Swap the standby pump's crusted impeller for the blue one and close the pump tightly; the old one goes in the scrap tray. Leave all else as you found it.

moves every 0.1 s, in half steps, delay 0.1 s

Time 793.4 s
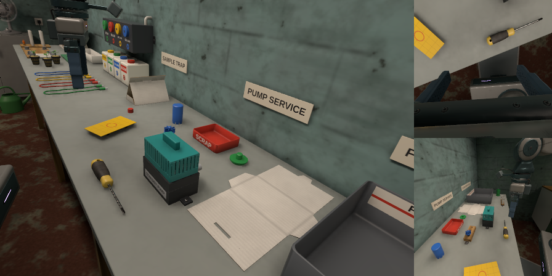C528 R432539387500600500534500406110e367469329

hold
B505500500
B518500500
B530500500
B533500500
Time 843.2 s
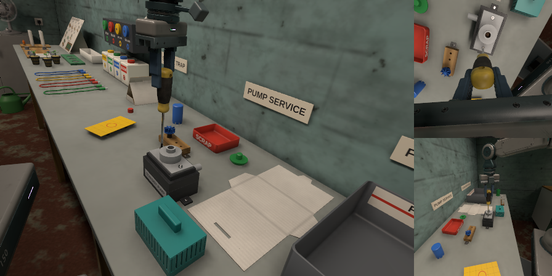C528 R480536382500600501472501404031e400472345

R500504500500378500500
R502504501500378500500
R502504501500376500500
R500504500500376500500
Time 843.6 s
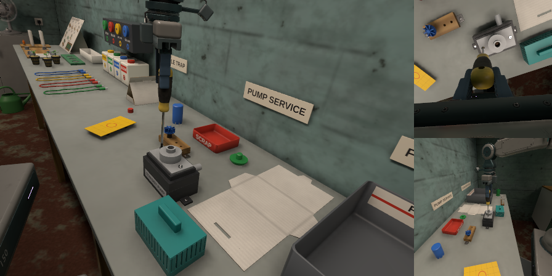C528 R480536382499600500556500417031e401473344

R500504500500376500500
R500504500500376500500
R500504500500378500500
R500504500500378500500
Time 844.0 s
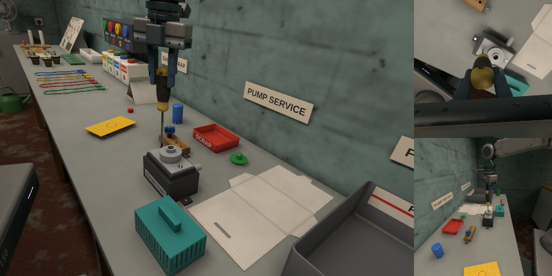C528 R480536382500600499600500492031e401472343

R500504500500376500500
R500504500500376500500
R500504500500376500500
R500504500500376500500
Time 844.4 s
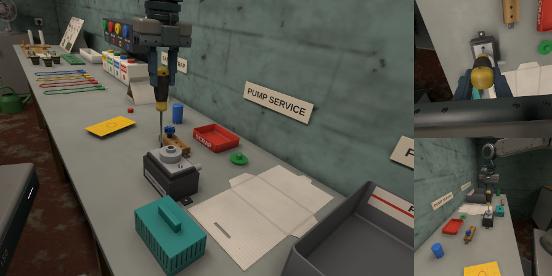C528 R480536382501600500570500572031e401472342

R503504499500386500500
R501504498500426500500
hold
R500504500
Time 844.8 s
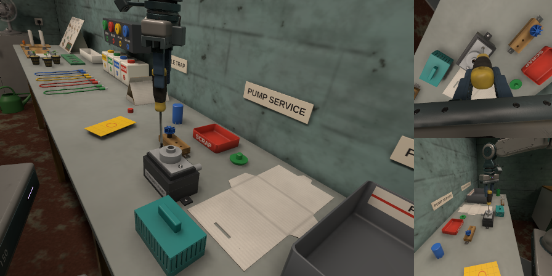C528 R480536381501600500512500599031e401472341

hold
R502502501
R502490501500510500500
R502476501500528500500
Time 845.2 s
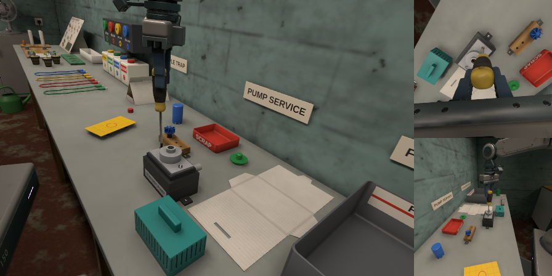C528 R480535382501600500514500599031e401472342

R501466498500560500500
R503468495500588500500
R505476491499600502500
R509484489499604502500
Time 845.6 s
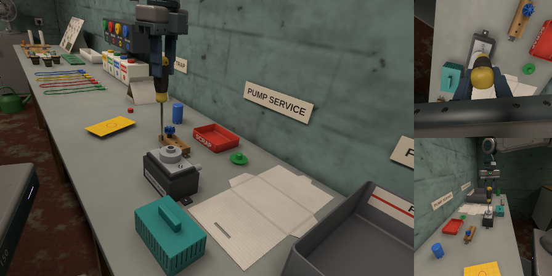C528 R481529381501600500565500576031e401472342

R510490487500604500500e503502511
R510492487498604499500
R510492487500604500500
R511496485500606500500
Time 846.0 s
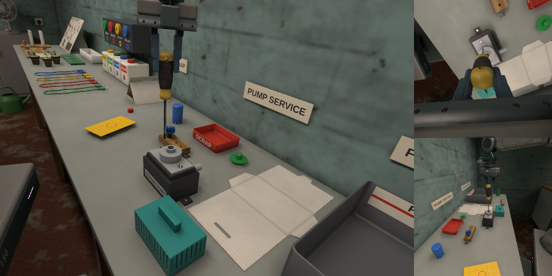C528 R483527378500600499600500509031e402473344

R511496485500606500500
R510498487500604500500
R511498485500604500500
R511498485500604500500
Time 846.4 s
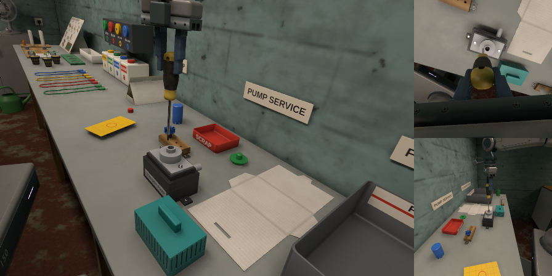C528 R485527375499600499578500437031e403473344

R511498485500604500500
R511500485500606500500
R511500485500606500500
R510500487500604500500
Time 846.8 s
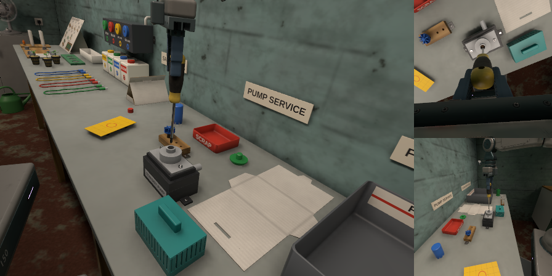C528 R487527372499600500511500401031e404474345

R510500487500604500500
R511500485500604500500
R513502486500604500500
R513502486500606500500
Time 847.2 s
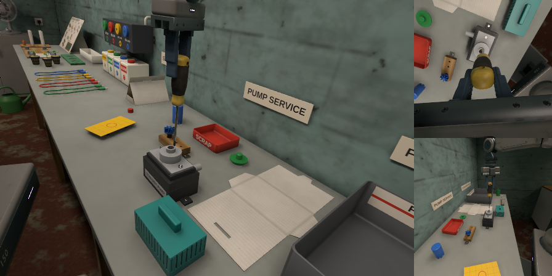C528 R490527369499600501440500420031e405474346

R511502485500606500500
R509504484500604500500
R510506487500604500500
R512508488500604500500
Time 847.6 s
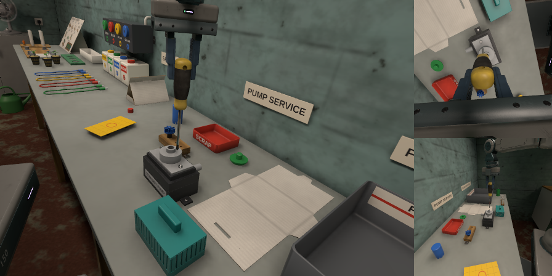C528 R492528366500600501401500485031e406474347

R510510487500604500500
R509516489498604499500
R504526493498600499500
R502534497500588500500
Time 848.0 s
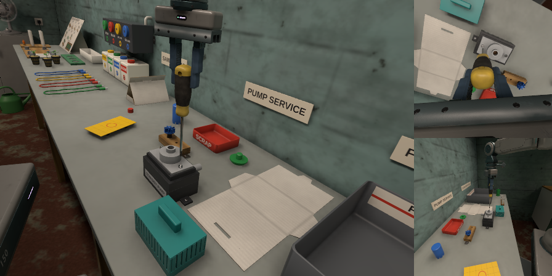C528 R494532364501600500418500557031e407475348

R501534498500560500500
R500530500500530500500
R500518500500510500500
hold
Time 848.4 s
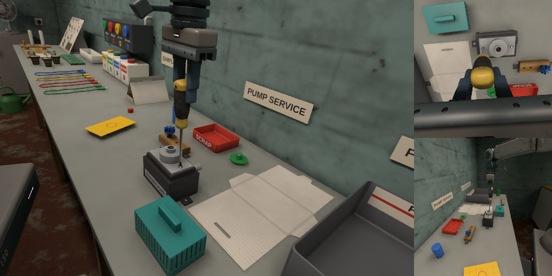C528 R494537364501600500438500578031e407475349

R500506500500500500500
hold
R500508500500492500500
R500508500500452500500
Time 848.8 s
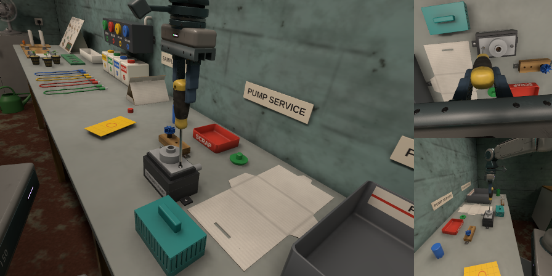C528 R494537364501600501437500577031e407475349

R502510501500408500500
R502512501500386500500
R502512501500382500500
R502512501500382500500
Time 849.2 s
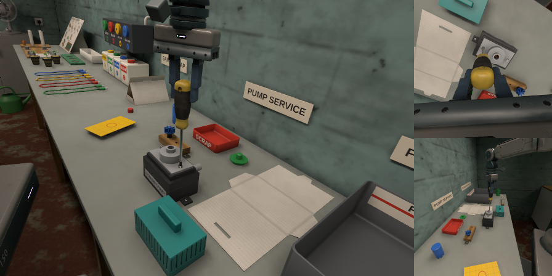C528 R494537364501600501401501515031e407475347

R502512501500382500500
R502512501500382500500
R500512500500382500500
R500512500500382500500
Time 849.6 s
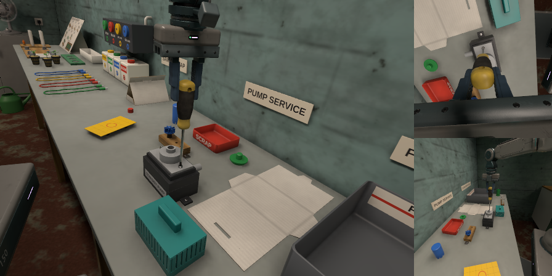C528 R494537364500600501423501436031e408475345

R502512501499382502500
R502512501499382502500
R502512501499382502500
R500512500500382500500
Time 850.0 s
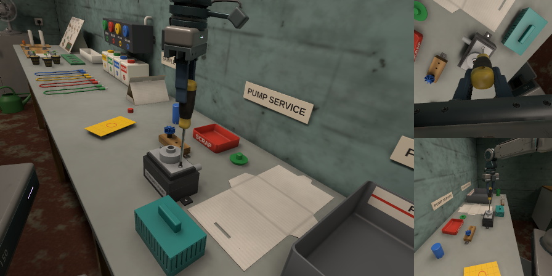C528 R494537364500600500497500400031e409475344

R501512498500382500500
R501512498499382502500
R502512501499380502500
R502512501499380502500
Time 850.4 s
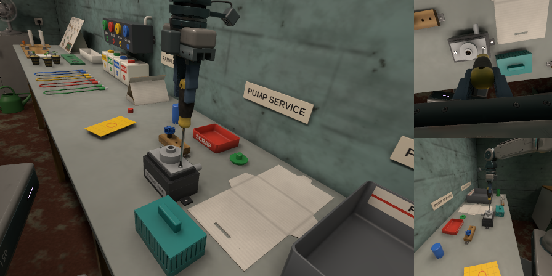C528 R494537364500600500573500432031e409475342

R500512500500382500500
R501512498500382500500
R503512499499382502500
R502512501499382502500
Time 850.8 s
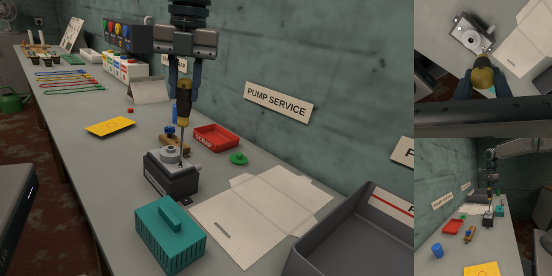C528 R494537364500600499599500510031e409475341

R500512500500382500500
R500512500500382500500
R503512499499382502500
R503512499499382502500
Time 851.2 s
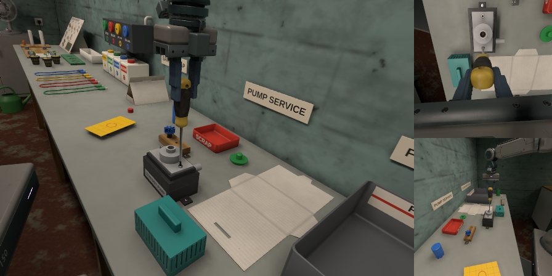C528 R494537364501600499558500581031e409475339

R501512498500390500500
R500512500500428500500
hold
hold
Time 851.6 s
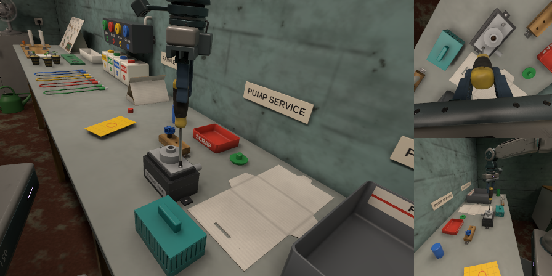C528 R494537364501600500510500599031e409474338

hold
R503504499
R503496499500506500500
R501496498500546500500
R500496500500588500500
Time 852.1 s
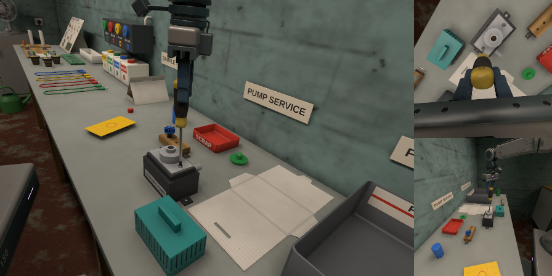C528 R494536364501600500516500599031e409475338

R500498500500610500500
R500498500498616499500
R498498499500616500500
R500500500500616500500e500500516
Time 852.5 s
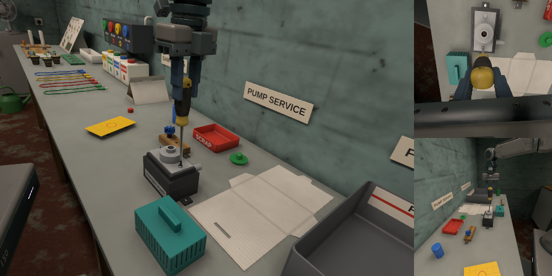C528 R494536364501600499582500557031e409474340

R500500500500618500500
R499500502499616502500
R498500499500616500500
R501500498500616500500
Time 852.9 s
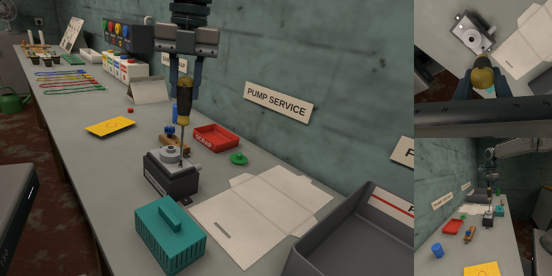C528 R494536364499600499597500476031e409475342

R500500500500618500500
R500500500500618500500
R500500500500616500500
R500500500500616500500
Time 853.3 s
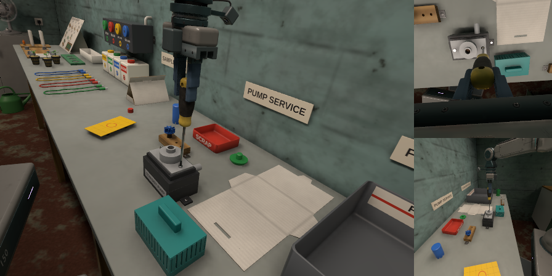C528 R494536364499600500545500411031e409475344

R500500500500616500500
R500500500500616500500
R500498500500616500500
R500500500500618500500
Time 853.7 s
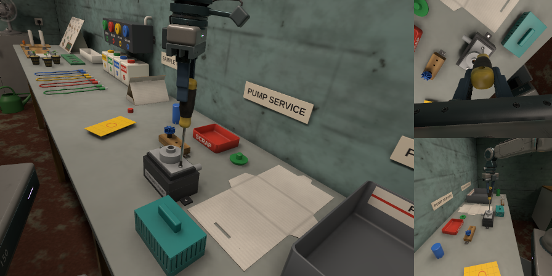C528 R494536364499600500462500407031e408475345

R500500500500618500500
R500500500500616500500
R500498500500616500500
R500500500500608500500
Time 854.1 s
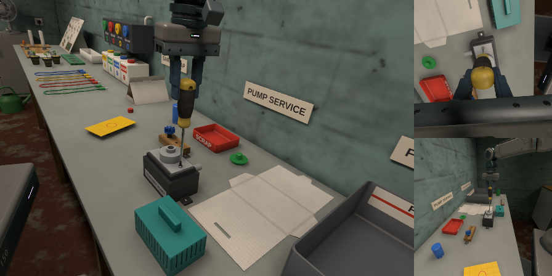C528 R494536364500600501405500468031e408475347

R500504500500570500500
R500508500500518500500
R500506500500456500500
R500504500500408500500
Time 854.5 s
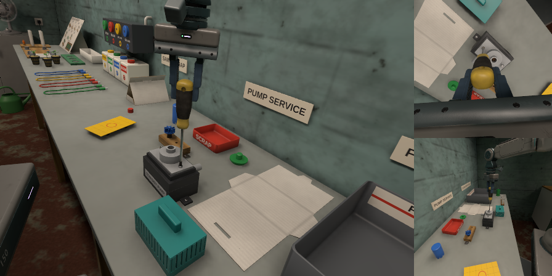C528 R494537364500600501400500503031e407475347

R500504500500384500500
R500504500500380500500
R500504500500380500500
R501504498500378500500
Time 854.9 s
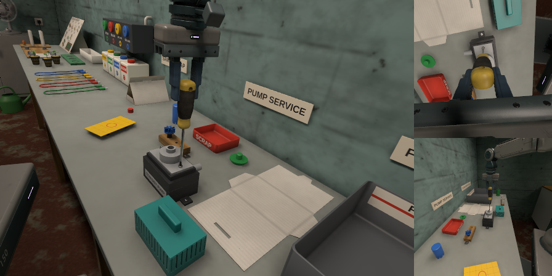C528 R494537364500600501429500430031e408475345

R501504498500378500500
R500504500500380500500
R500504500500380500500
R500504500500378500500
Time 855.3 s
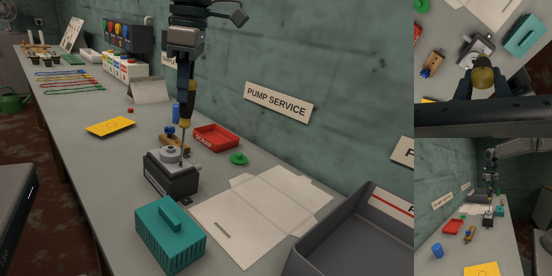C528 R494537364499600500508501400031e409475344

R500504500500378500500
R500504500500378500500
R500504500500380500500
R502504501499380502500
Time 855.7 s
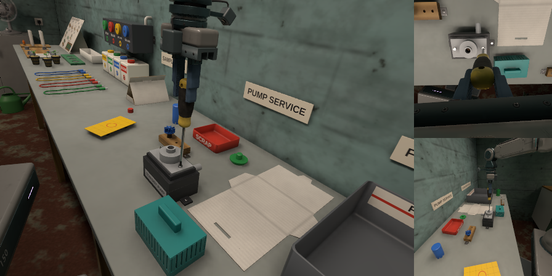C528 R494537364500600500582500442031e409474342

R502504501499378502500
R501504498500378500500
R499504497500380500500
R500504500500380500500
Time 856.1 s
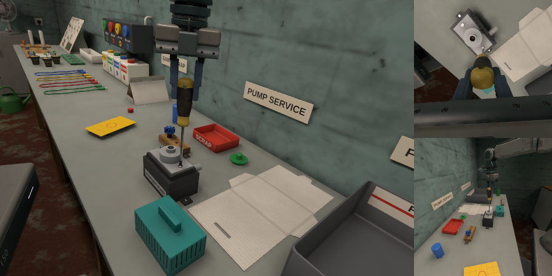C528 R494537364500600499597500525031e409474340

R500504500500378500500
R500504500500378500500
R500504500500378500500
R502504501500386500500
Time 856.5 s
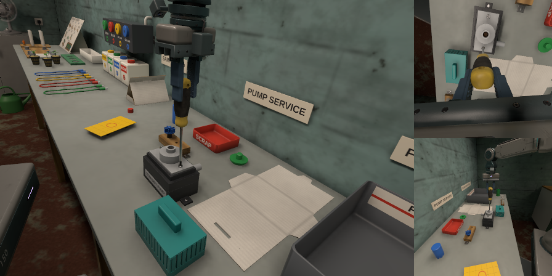C528 R494537364501600499543500590031e409474339

R501504498500428500500
R501504498500472500500
hold
hold
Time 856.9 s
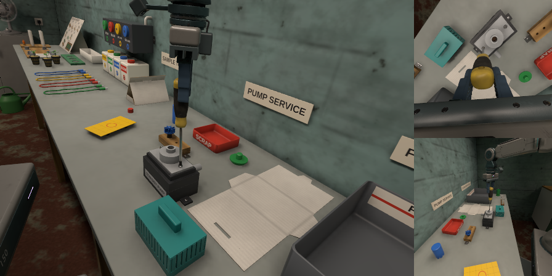C528 R494537364501600500502500600031e409474338

R500500500
R500496500500506500500
R500494500500546500500
R501496498500590500500
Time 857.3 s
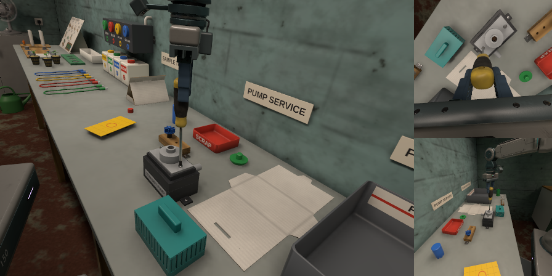C528 R494536364501600500515500599031e409474338

R500498500500612500500
R500500500500616500500
R500500500500616500500
R500500500499616502500
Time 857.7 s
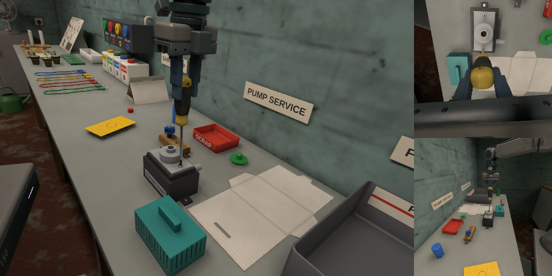C528 R494536364501600499584500555031e409474340

R500500500499616502500
R500500500500616500500
R500500500500616500500
R500500500500616500500
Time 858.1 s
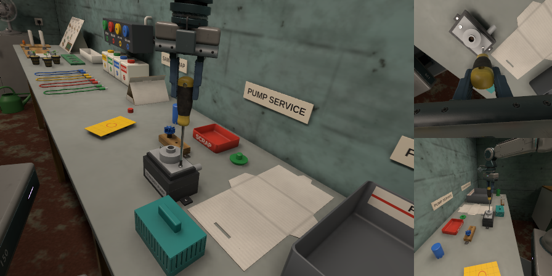C528 R494536364499600499596500473031e409475341

R500500500500618500500
R498498499500618500500
R498498499500616500500
R500500500500616500500
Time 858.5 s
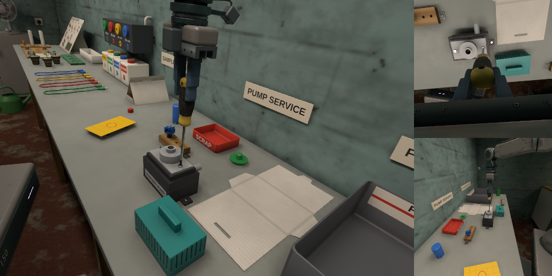C528 R494536364499600500543500410031e409475343

R500500500500616500500
R500500500500616500500
R500500500500616500500e496500514
R500500500500618500500
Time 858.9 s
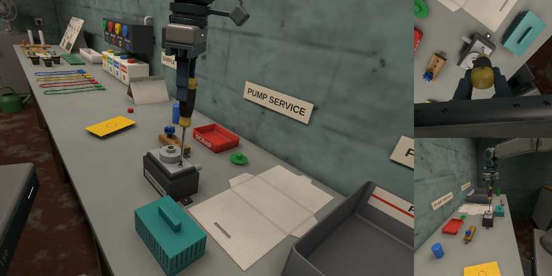C528 R494536364500600501460500408031e408475345

R499500502500618500500
R501498498500616500500
R501498498500616500500
R500500500500608500500
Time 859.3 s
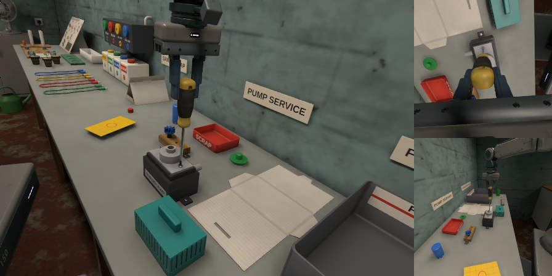C528 R494536364500600501404500471031e408475347

R500504500500570500500
R500508500500518500500
R500506500500456500500
R500504500500410500500
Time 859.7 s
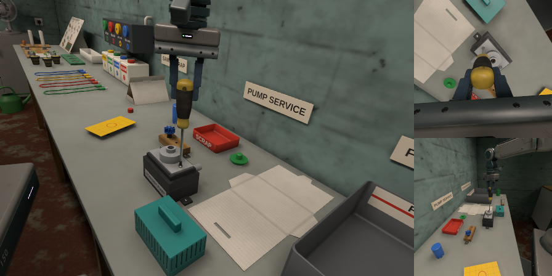C528 R494537364500600501401501488031e407475347

R500504500500388500500
R500504500500382500500
R500504500500380500500
R500504500500380500500
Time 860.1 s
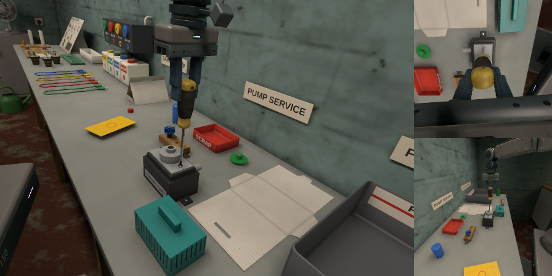C528 R494537364500600501442501418031e408475345

R500504500500380500500
R500504500500382500500
R500504500499382502500
R500504500499380502500
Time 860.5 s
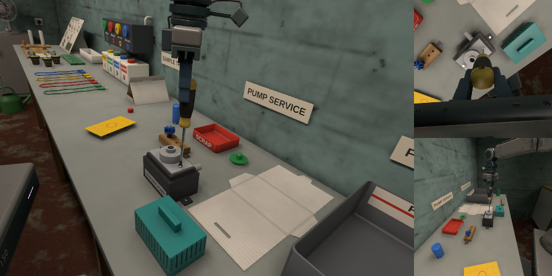C528 R494536364499600500523500403031e409475344

R500504500500380500500
R501504498500382500500
R501504498500382500500
R500504500500380500500
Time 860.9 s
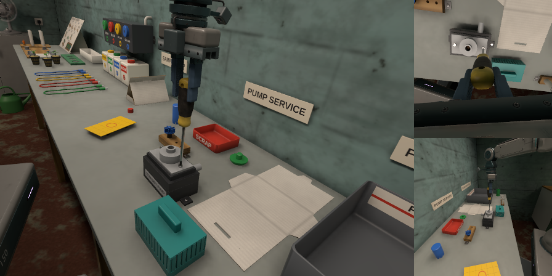C528 R494536364499600500589500454031e409475342

R500504500500380500500
R500504500500380500500
R502504501500380500500
R500504500500382500500
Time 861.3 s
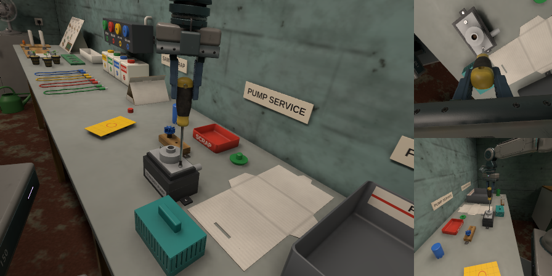C528 R494536364500600499593500538031e409474340

R500504500500382500500
R500504500500380500500
R500504500500380500500
R500504500500388500500
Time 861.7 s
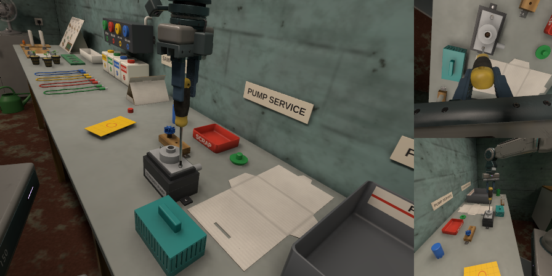C528 R494536364501600500532500595031e409474339

R500504500500428500500
hold
hold
hold
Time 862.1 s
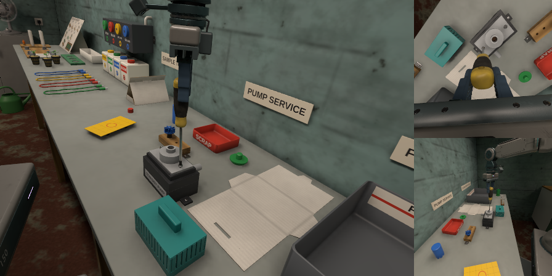C528 R494536364501600500502500600031e409474338

R500500500
R500496500500506500500
R500494500500546500500
R500496500500590500500
R500498500500610500500
